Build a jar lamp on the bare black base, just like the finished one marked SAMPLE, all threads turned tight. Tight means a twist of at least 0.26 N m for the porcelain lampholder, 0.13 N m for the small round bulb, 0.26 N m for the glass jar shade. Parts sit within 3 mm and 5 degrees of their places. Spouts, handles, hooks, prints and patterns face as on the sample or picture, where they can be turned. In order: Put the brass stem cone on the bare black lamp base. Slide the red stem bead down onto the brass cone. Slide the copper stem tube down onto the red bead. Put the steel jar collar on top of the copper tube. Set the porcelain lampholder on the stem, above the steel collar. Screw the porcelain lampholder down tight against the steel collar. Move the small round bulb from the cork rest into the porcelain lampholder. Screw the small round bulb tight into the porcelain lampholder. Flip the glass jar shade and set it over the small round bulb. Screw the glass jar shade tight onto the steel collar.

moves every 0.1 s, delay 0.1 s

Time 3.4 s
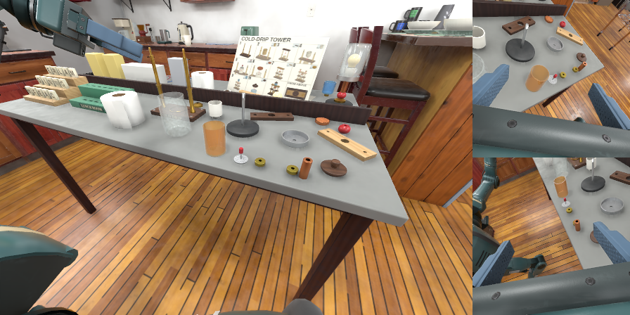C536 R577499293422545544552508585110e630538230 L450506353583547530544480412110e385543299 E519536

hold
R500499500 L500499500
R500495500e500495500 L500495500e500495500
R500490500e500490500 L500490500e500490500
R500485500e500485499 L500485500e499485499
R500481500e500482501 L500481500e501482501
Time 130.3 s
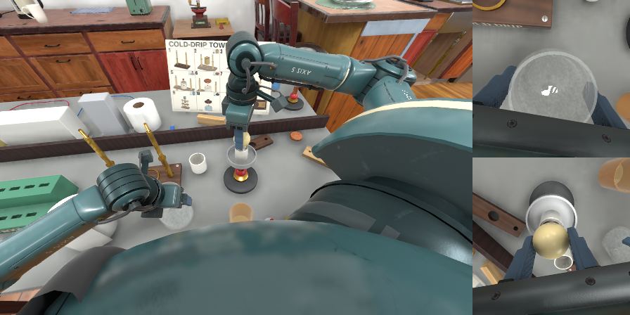C550 R501581337500600500466500406044e574541339 L453610304501595532600500498092e395569241 E462550

R500501500501556500500
R500501500501557500500
R500501500500558500500
R500501500500557500500e500497500
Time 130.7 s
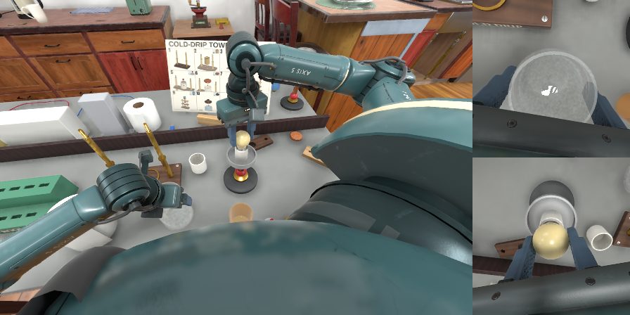C550 R501581337501600500409500458044e574542339 L453610304501595532600500498092e395569241 E462550

R500501500501557500500
R499502500501557500500
R499502500501557500500
R499502500501557501500
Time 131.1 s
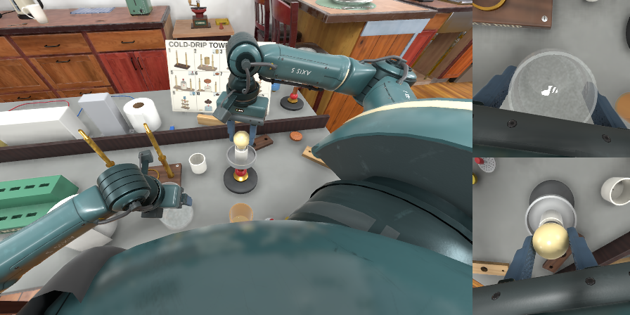C550 R501581338501600500407501537044e574541339 L453610304501595532600500498092e394569241 E462550

R499502500501557501500
R498502500501557501500
R498502500501556500500
R498503500501557501500
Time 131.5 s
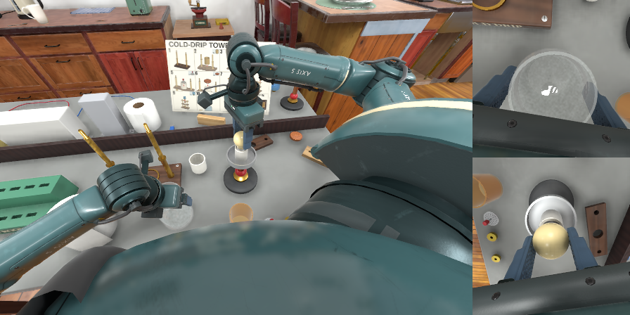C550 R501581337501600500463501593044e574542339 L453610304501595532600500498092e394569241 E462550

R498503501501557501500
R498503501501557501500e500497500
R498503501502557500500
R498503501502558500500
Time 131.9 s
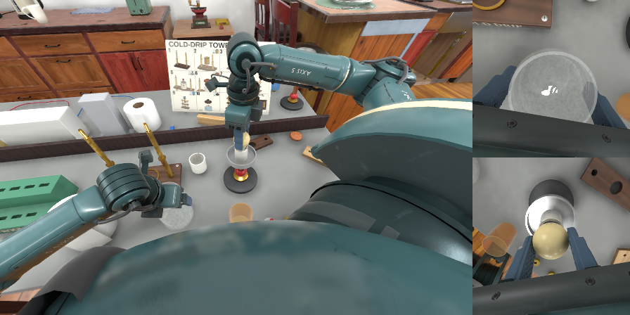C550 R501581337501600499542501591044e574541339 L453610304501595532600500498092e394568241 E462550

R498503502501557500500
R499503502501557500500
R499504502502554500500
R499503502502534500500
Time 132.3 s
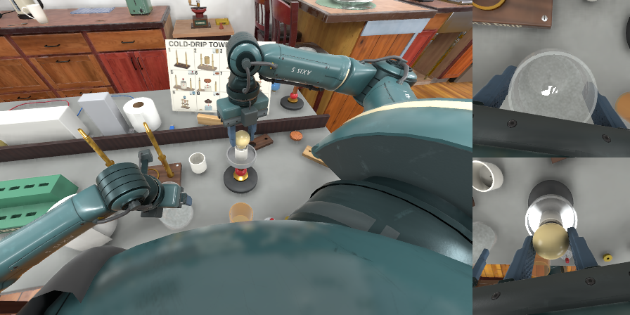C550 R501581337500600499595500532044e575541339 L453610304501595532600500498092e394568241 E462550

R499503502501514500500
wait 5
L499500501
hold
hold
R499503502500523500500
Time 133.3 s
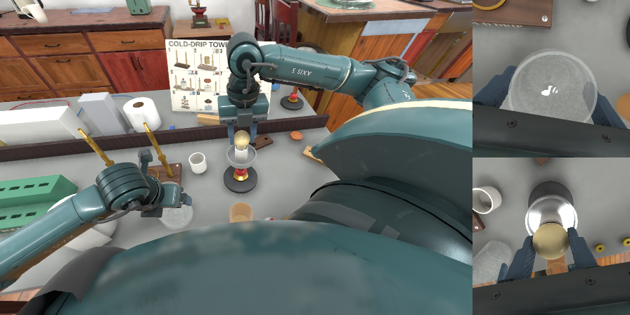C550 R501581337500600500599500511044e575541339 L453610304501595532600500498092e394568241 E462550

R499503502500546500500 L500500501
R499503502501557500500
R499504502501554500500
R500503501500536500500
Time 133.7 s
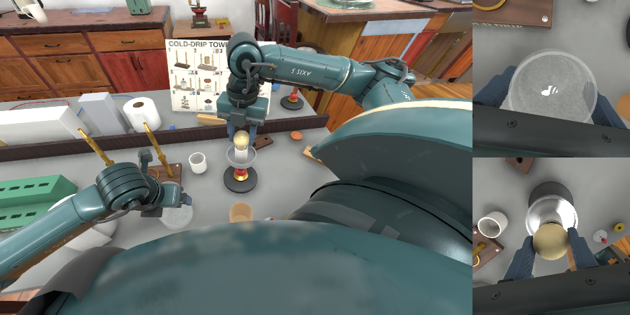C550 R501581337500600500592500462044e574542339 L453610304501595532600500498092e395568241 E462550

hold
R501503500
hold
L500498500
R501502500 L500488498
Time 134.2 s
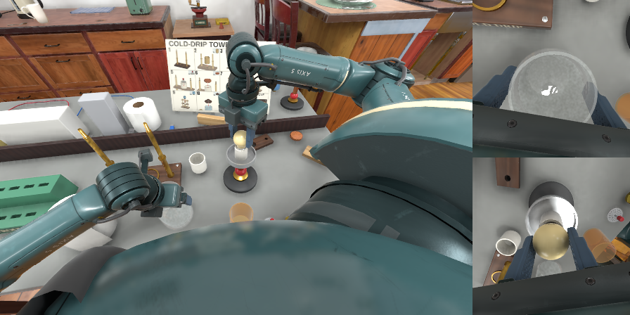C550 R501581338500600500577500436044e574542339 L453610304501595532600500498092e395568241 E462550

R501501500500502500518 L500474496
L499460495501499498500
L499452494501499496500
L497455495503497491500
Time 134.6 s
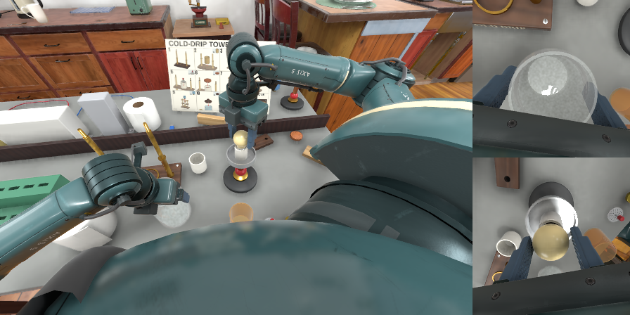C550 R501581337500600500576500435056e575542339 L453601303502595532600499498092e393565242 E462550

L496462497504496486500
L494471500505495483500
R500499500500496500500 L494476501505495483500
R500500500500478500500 L494480502505495483500
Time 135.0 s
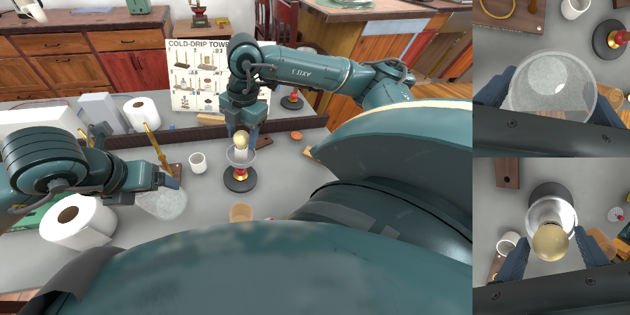C550 R501581337500600500575500434062e575542339 L451584302517592537598481503092e389562238 E462550

R500500500500459500500e499496500 L495481502505495482500
R500500500500449499500 L494481503505495482500
R500500500500447499500 L494481503505495483500
R500501499499446500500 L493482503505495483500
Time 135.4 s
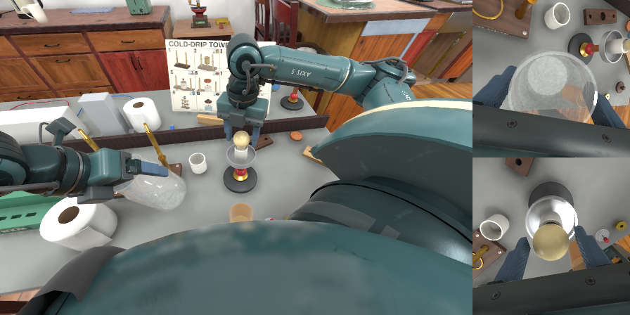C550 R501582337500600500597500477062e575542339 L449577303536582545589456508092e386566228 E462550

R500500500499446500500 L493481503505495482500
R500500500500446500500 L492481503505495482500
R500498500500450500500 L492481503505495483500
R500488499500468500500 L492481503505496483500e500507482
